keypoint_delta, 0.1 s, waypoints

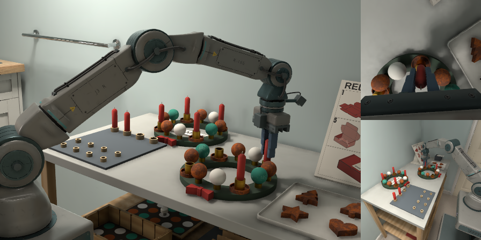R 259 412 1127, 1 100 0, 39 0 -92, 19. Base. Camera 491, 1 28 96, 100 -3 0

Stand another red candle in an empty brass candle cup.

R501502499495499510502500494 B500500500
